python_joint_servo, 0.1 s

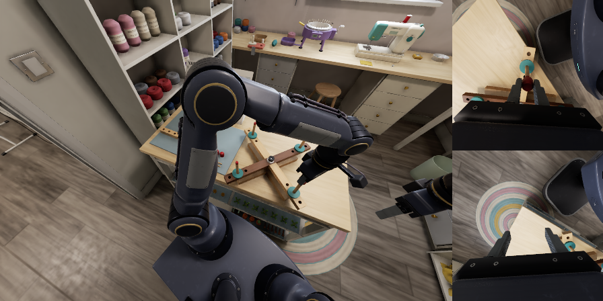R joints -3 8 2 99 -21 75 -40, 406 -262 232, 0 0 -100, -77 64 0, 70. L joints -43 31 0 95 -16 69 115, 373 -33 197, 0 1 -100, -90 43 1, 23. Torso joints 469. Base. Head 37 54. Camera 31 44 674, 47 36 -81, 61 -80 0
right.servo_j([-0.046, 0.139, 0.031, 1.733, -0.369, 1.313, -0.696])
right.gripper.move(0.070)
left.servo_j([-0.747, 0.537, 0.002, 1.658, -0.277, 1.210, 2.012])
left.gripper.move(0.023)
torso.move(0.469)
base.move(0.000, 0.000, 0.000)
head.move(0.651, 0.936)

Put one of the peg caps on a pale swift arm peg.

left.servo_j([-0.744, 0.546, 0.000, 1.678, -0.280, 1.179, 2.015])
left.gripper.move(0.000)
